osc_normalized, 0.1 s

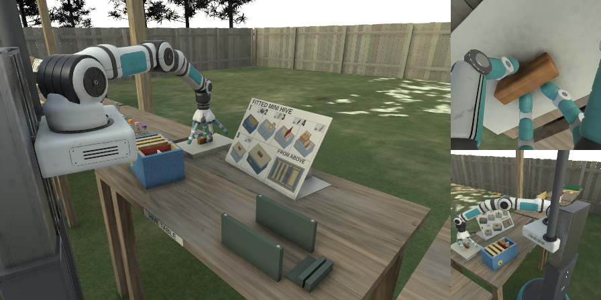R 591 502 50, 0 0 -100, -20 98 0, 38, tips 0 -27 146, 113 -37 129, 16 22 147, -16 22 146, -113 -36 129. Base. Camera 57 -781 529, 42 83 -37, 89 -46 -1

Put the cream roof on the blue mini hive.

[0.000, 0.000, 0.000, 0.000, 0.000, 0.000, 0.51, 0.000, 0.000, 0.000, 0.000, 0.000, 0.000, 0.000, 0.000, 0.000, 0.000, 0.000, 0.000, 0.000, 0.000, 0.000, 0.000, 0.000, 0.000]
